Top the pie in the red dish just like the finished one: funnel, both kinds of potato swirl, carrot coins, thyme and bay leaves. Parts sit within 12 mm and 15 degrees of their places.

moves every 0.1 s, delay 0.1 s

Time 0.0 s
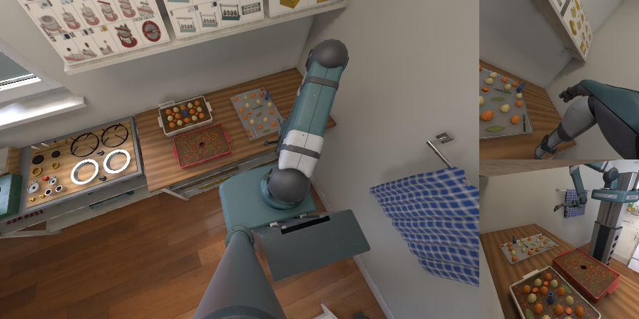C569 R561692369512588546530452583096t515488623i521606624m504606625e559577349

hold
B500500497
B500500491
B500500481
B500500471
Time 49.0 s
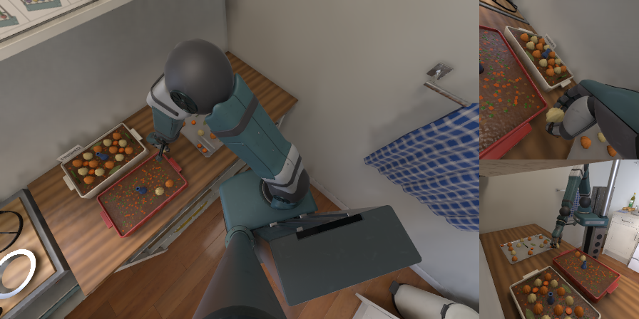C569 R411669325498600500409498542029t516524624i521569625m504568625e486545296

R490507447499489500500
R492518459499491500500
R495528473499495500500
R497529485499497500500t500516497
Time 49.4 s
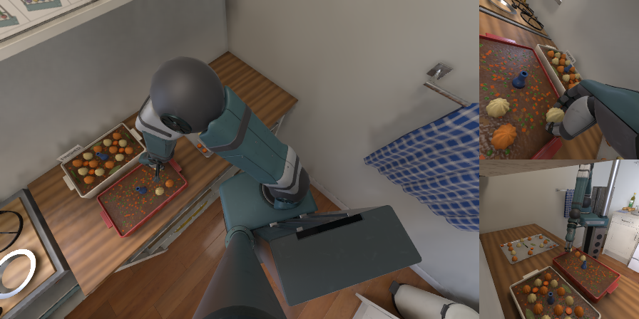C569 R408673304498600499404499527029t516524624i521569625m504568625e482546289

R499524493
R500518498
R500513499t500512497i500492498m501495498
R500507500t500504499i500497499m500498499
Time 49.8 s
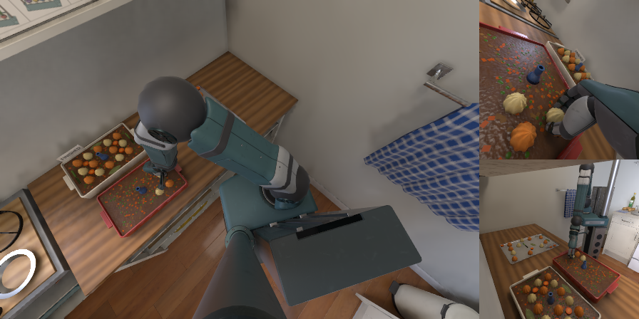C569 R407684300499600499403499525029t515524625i521569625m504568625e475553289

Rt500499500i500501500m500501500
Rt500497500i500504500m500503500
Rt500496500i500505500m500505500
hold
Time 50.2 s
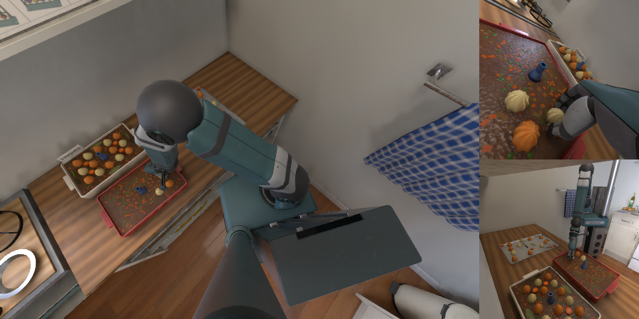C569 R407686300498600499403499525033t515522625i521570625m504570625e474554289

Ri500501500
hold
Rt500501500
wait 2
R500489500
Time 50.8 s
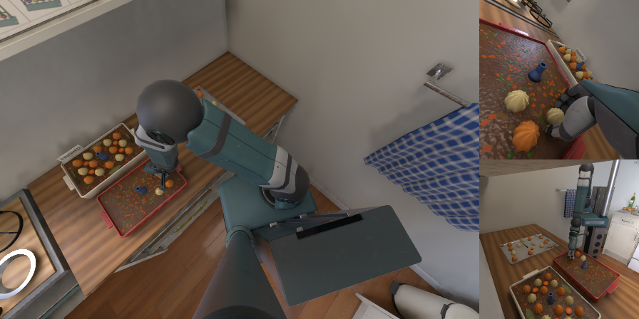C569 R407685300498600499403499525039t515520625i521573625m504574625e474554289

R501477502i500501501
R502466510500502500500t500499500
R503463521500505500500i500501500m500501500
R505473535500508500500
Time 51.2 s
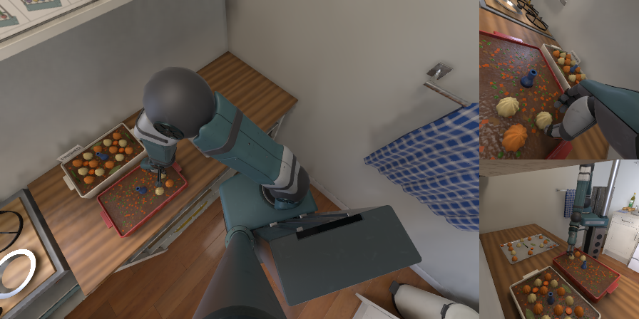C569 R407675303498600499404499527039t515520625i521574626m504574625e479548289

R507487547500510500500t500499500
R508495553500511500500i500501500
R508498555500511500500t500499500m500501500
R509500556500511500500i500501500
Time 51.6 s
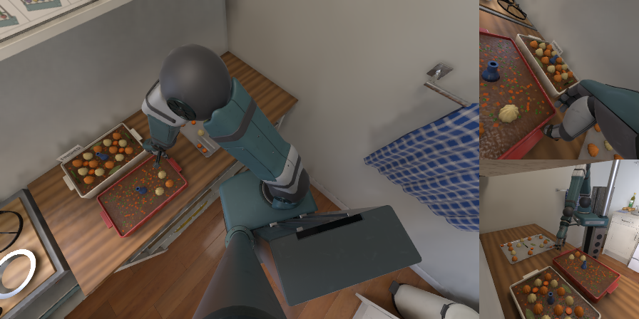C569 R410669322498600499409499541041t515519625i521575625m504575625e486545294

R509500556500511500500t500498500i500501500m500502500
R509501556501510500500i500501500
R509500556501510500500i500501500
R510500556500510500500i500501500
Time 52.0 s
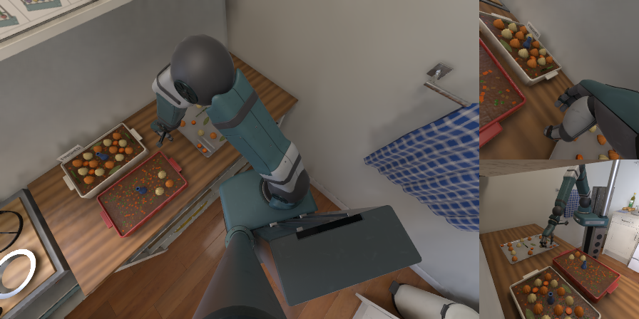C569 R413669346498600499417499555044t515517625i521576625m504577625e487547304

R510500556500509500500t500499500i500501500m501501500
R509503555501509500500i500501500
R509505552501508500500i500501500m500501500
R508513540501506500500
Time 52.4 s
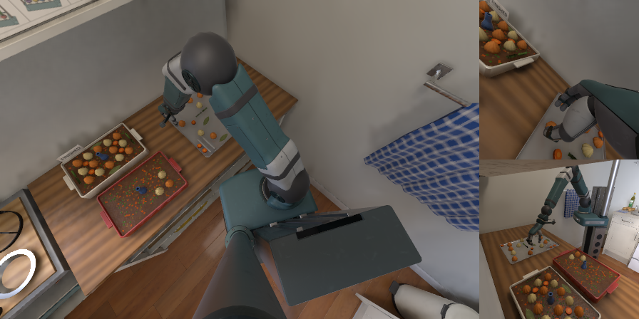C569 R416670369498600499425499566046t515517625i521577625m504578625e487552313

R506520527501504500500
R503521514
R501518505
R501510500
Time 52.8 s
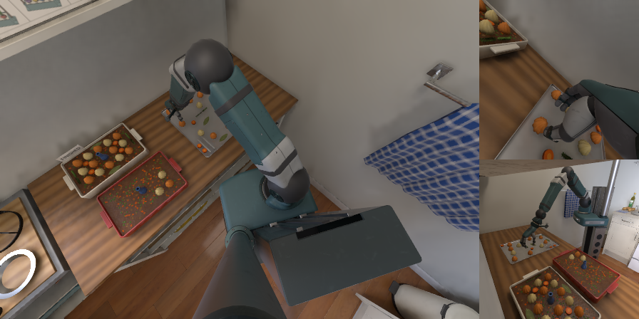C569 R418678378498600500428499570046t515517625i521577625m504578625e486559321

hold
R501500500
hold
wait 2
R500508500
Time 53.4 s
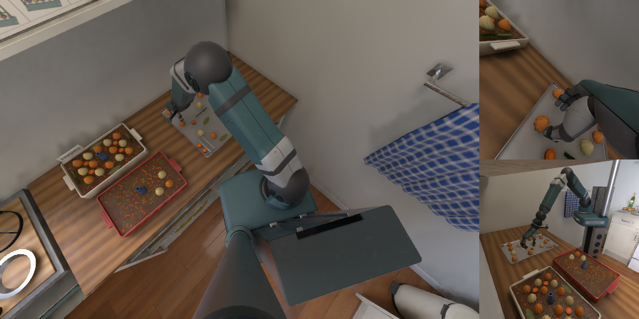C569 R418679379498600500428499570046t515516625i521577625m504578625e485561322

R500516500
R500521500
R500522500
R500518500
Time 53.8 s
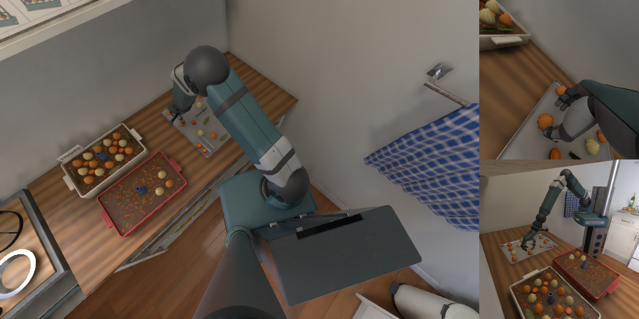C569 R418685378498600500428499570046t515516625i521577625m504578625e483565323

R500515500t500506500i500495500m500495500
R500511500
R500509499t500506500i500495500m500495500
R500505500t500505500i500495500m500495500
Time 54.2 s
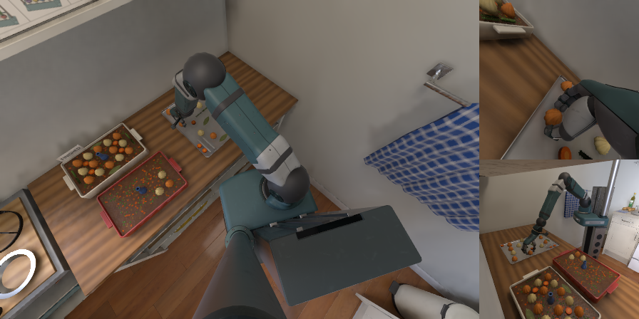C569 R418692379498600500428499570039t515520625i521574625m504574625e481569325

R500502500t500505500i500495500m500495500
Rt500501500i500498500m500495500
Ri499500500m500495500
Rt500508498i500496499m500499499
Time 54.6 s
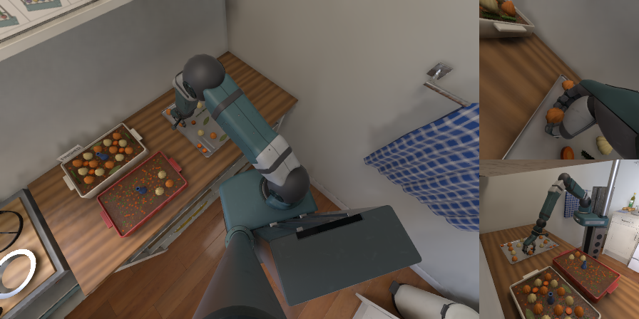C569 R418693379498600500428499570032t515523625i521570626m504569626e480570326

R500500500t501514497i500492498m500498499
R500494500t501519495i500489497m500496498
R500486500
R500480500i499489497m501494498
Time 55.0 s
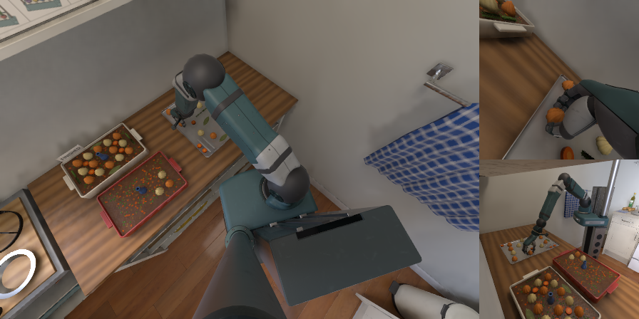C569 R418692378498600500428499570030t515525624i522570625m504569625e481570325

R500477500
R500481500t501516496
R500486500
R500492500
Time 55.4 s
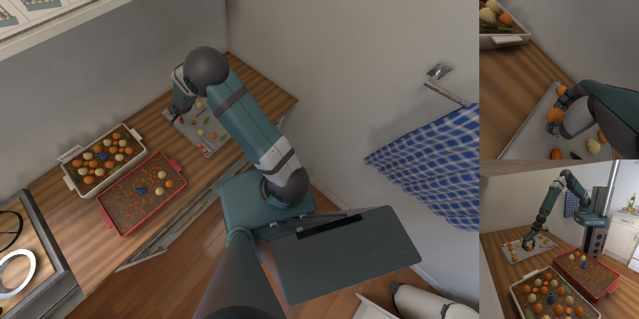C569 R418684378498600500428498570029t515525624i521570625m504569625e483564323

hold
hold
hold
hold
R500488500
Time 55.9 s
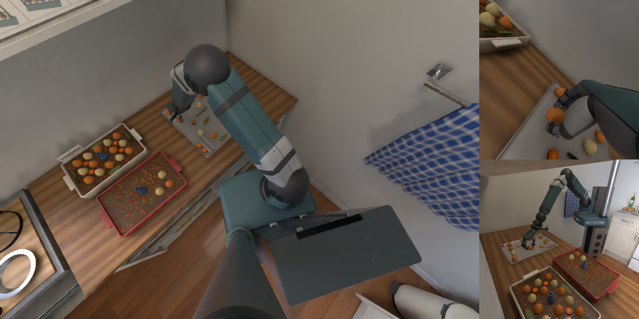C569 R418682378498600500428498570029t515525624i521570625m504569625e484563322

R500476497
R497470483500498500500
R494472468500495500500
R491482456500493500500
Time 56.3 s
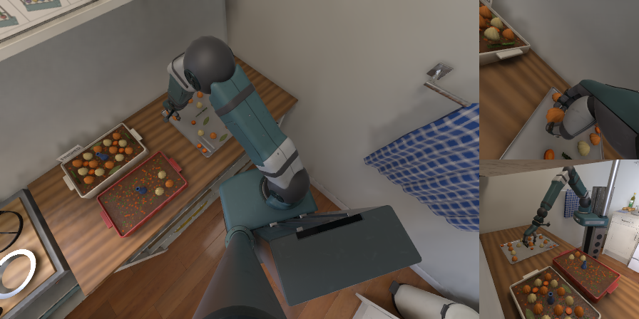C569 R417672373497600500427498568029t515525624i521570625m504569625e486557318

R490493449500491500500
R489499445499490499500
R489500444499490499500
R489500444500490500500
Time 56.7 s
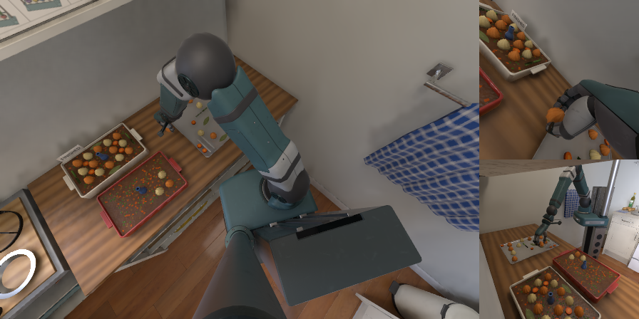C569 R413669352498600500418499558029t515525624i521570625m504569625e487550308

R488500443500489500500
R488500443499489500500
R488500443499489500500
R488500443499489500500
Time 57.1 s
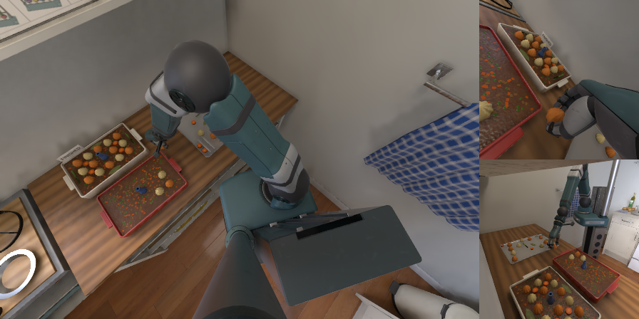C569 R409669329498600499410498544029t515525624i521570625m504569625e485547299

R489500442499488500500
R489500442500488500500
R489500442500488500500
R489500443499488500500
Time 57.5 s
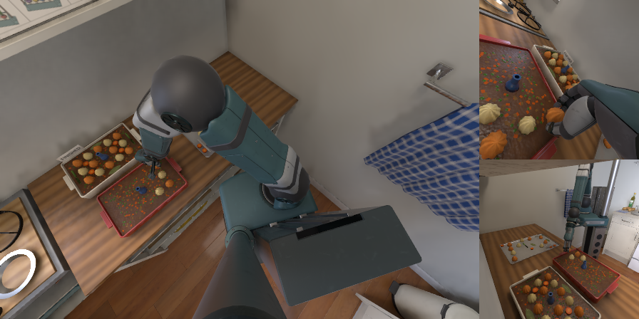C569 R404669305498600499404499527029t515525624i521570625m504569625e483545290

R489500443499489500500
R489502443499489501500
R489506445500489501500
R492518456500491500500
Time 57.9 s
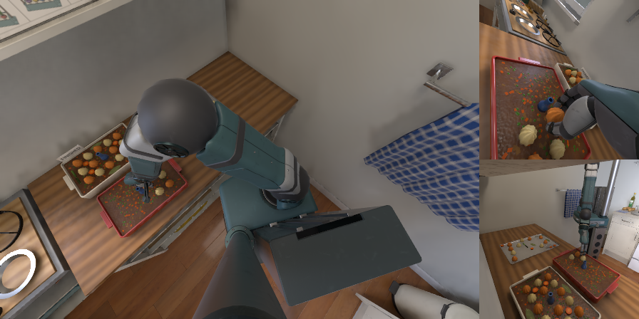C569 R400670282498600498401498511029t515525624i521570625m504569625e481546280

R495528470500494500500t502516496m500494498
R497529484
R499524493499499500500
R501518498
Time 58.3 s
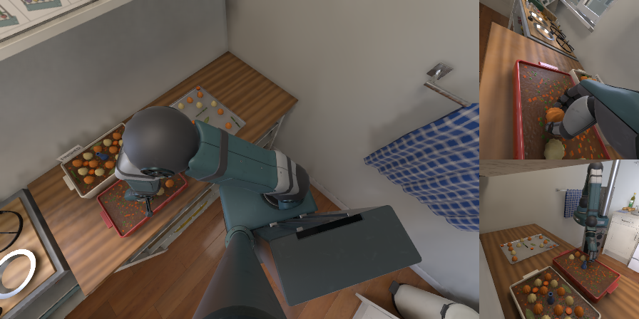C569 R398681271499600498400499503029t516525624i521570625m504569625e474552275

R501514499t501512497i500492498m500496498
Rt500504499i500497499m500499499
R500502500t500499500i500501500m500501500
Rt500497500i500503500m500503500
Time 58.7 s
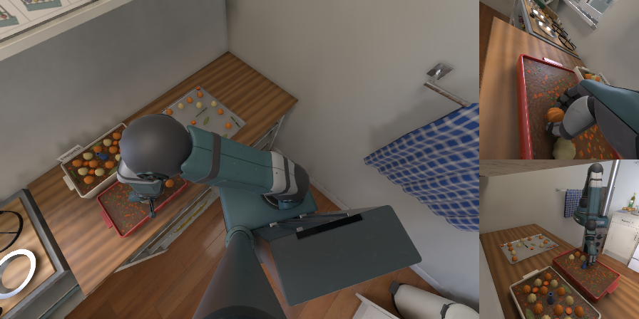C569 R398685271499600498400499503031t516524624i522570625m504569625e470556275

R500500500500500500500t500497500i500504500m500504500
hold
Rt500498500i500501500
hold
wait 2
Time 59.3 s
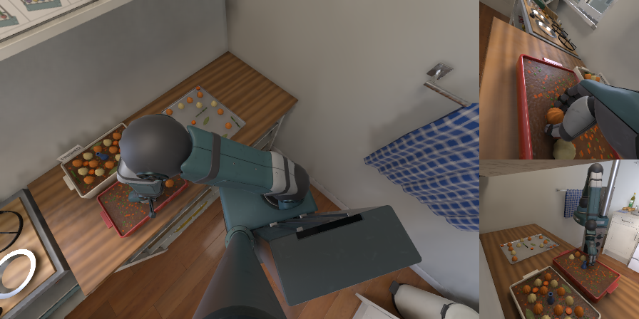C569 R398685271499600498400499503038t515520624i522574625m504573625e470556275

R501489501
R502477502
R506467507500502500500
R511463515500503500500t500499500i500501500m500501500
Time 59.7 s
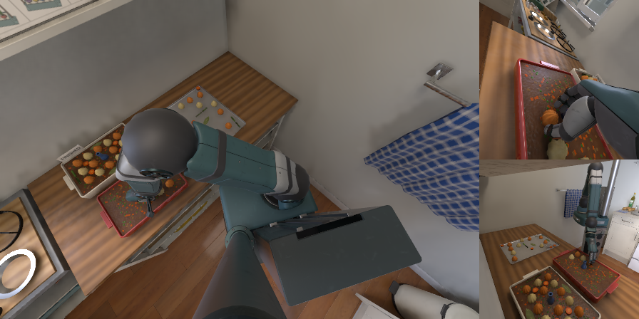C569 R398679271498600498400498503039t515520624i522574625m504573625e473553275

R520472527500506500500
R528486537500508500500m500501500
R531495542500510500500
R532499544500511499500t500499500m500501500
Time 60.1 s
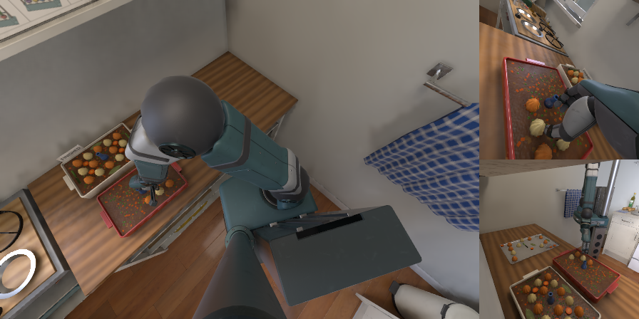C569 R408669284498600498401498513040t515519624i522575625m504574625e484543279

R532500544500511499500
R532500544500511500500i499501500
R532500545500512500500
R532500546500512499500t500499500i500501500m500501500
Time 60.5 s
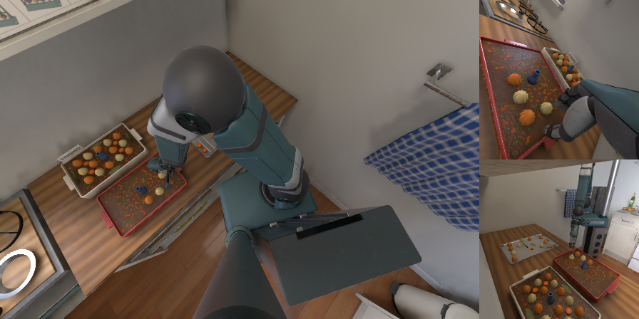C569 R421669301497600498404498529041t515519624i521575625m504575625e490540286

R533501546500513499500
R533501546501513500500t500499500i500501500
R533500546501513500500
R533500546500514499500t500499500i500501500m500501500
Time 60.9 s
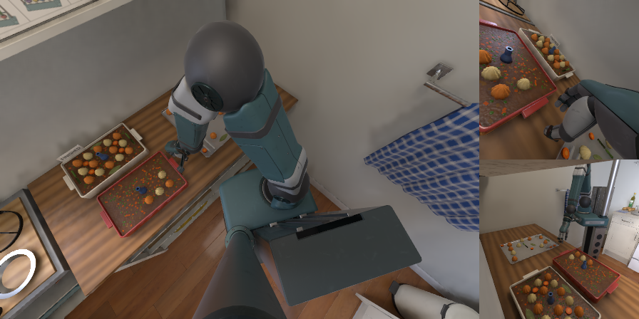C569 R434669319497600499412498547043t515518624i521576625m504576625e496538293

R533500546500514499500
R534500546501514500500t500499500
R534501546501514500500
R534501545501514499500t500499500i500501500m500501500
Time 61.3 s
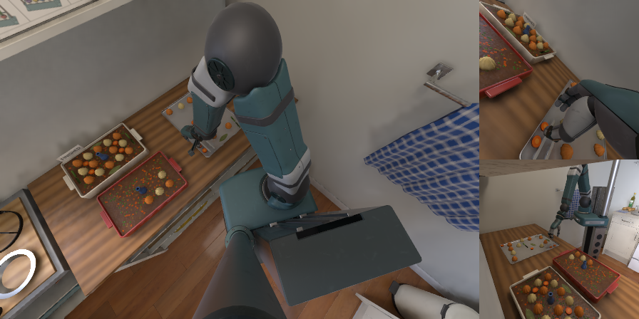C569 R448669338497600499424498564045t515517624i521577625m504577625e502537299

R533503545500513499500
R532506542501513499500
R525514533501510500500
R517521523501506500500
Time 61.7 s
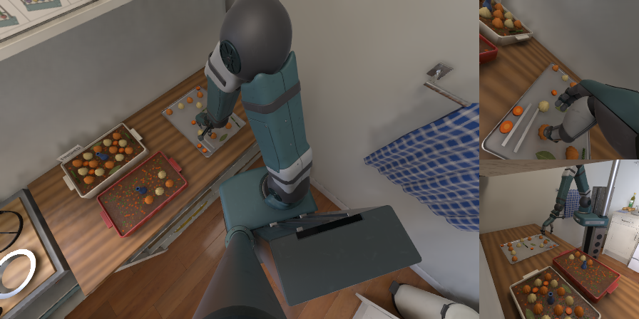C569 R460671355497600499437499578046t515516624i521577625m504578625e506538307

R510522513
R505517506500501500500
R502509502
R501503500500500500500
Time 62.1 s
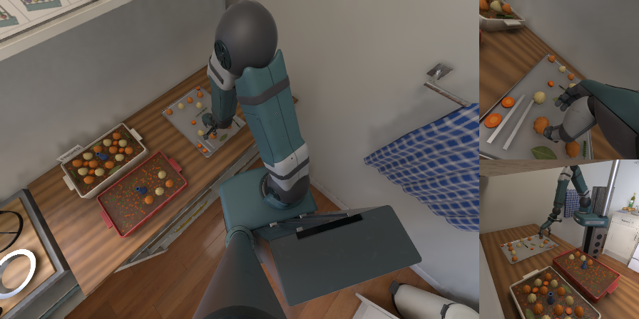C569 R463679359498600500440499580046t515516624i521577625m504578625e503543315

hold
hold
hold
R500508500
R500516500
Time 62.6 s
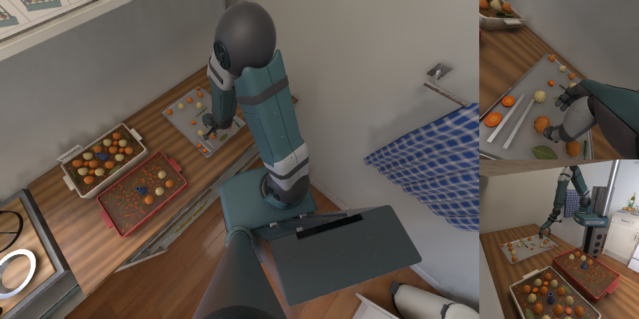C569 R464680359498600500440499580046t515516624i521577625m504578625e503544316

R500521500
R500522500
R500519499
R500515499t500505500i500496500m500495500
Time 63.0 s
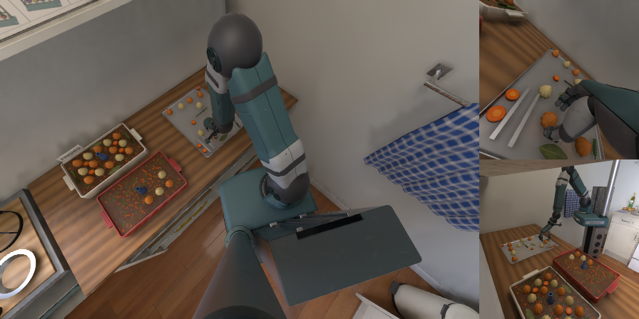C569 R464688359498600500440499580046t515516624i521577625m504578625e499550321

R501511500
R501509500t500505500i500496500m500495500
R500505500t500504500i500496500m500495500
R500502500t500504500i500496500m500495500
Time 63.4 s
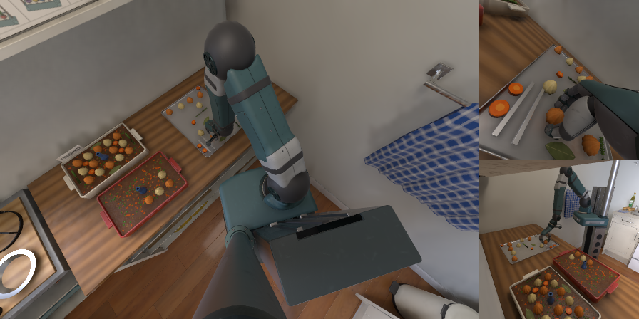C569 R464693359498600500440499580036t515521624i521573625m504572625e496554324

Rt500504500i500496500m500495500
Rt500505500i500496500m500495500
Rt500501500i500501500m501500500
R500499500t500507498i500498499m501499499
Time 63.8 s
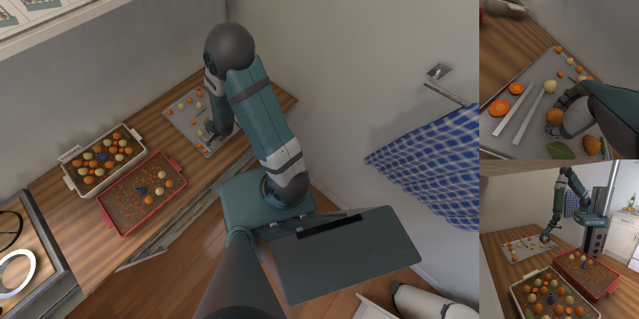C569 R464693359498600500440499580031t515523625i521569625m504568626e496555325

R500493500t501513497i500494499m500497499
R500486500t501516496i499490498m500494498
R500480500
R500478500t500512497m500493498
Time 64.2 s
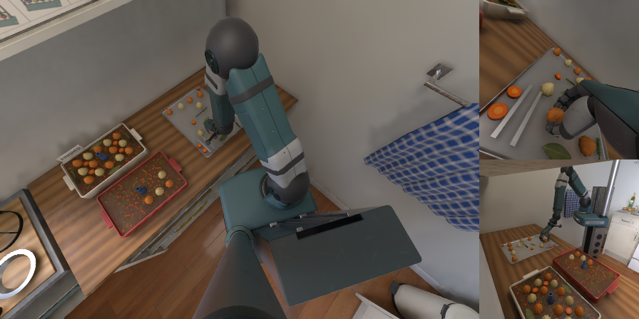C569 R464689359498600500440499580029t516525624i521569625m504569625e497552323

R500481500t500510498i500493499m500495499
R500486500
R500493500
hold
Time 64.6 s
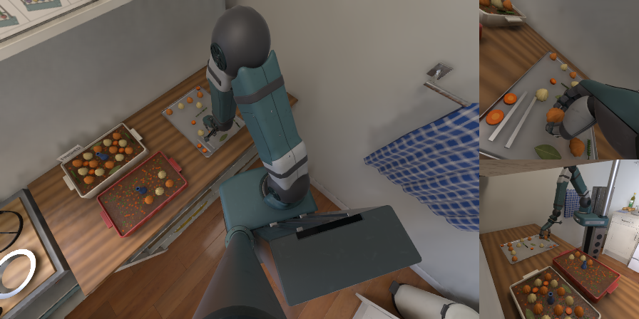C569 R464682359498600500440499580029t515525624i521569626m504568626e501546318

hold
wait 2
R500489500
R498477498500499500500
R489470488500496500500
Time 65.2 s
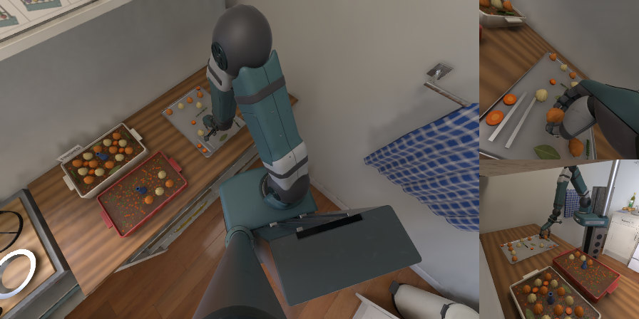C569 R464680359498600500440499580029t515525624i521569626m504568626e503544316

R478472478500492500500
R469482469500489500500t501511497i500493498m501495498
R464493463500487500500t501513497i500492498m501494498
R460499460500486500500t501515497i499491498
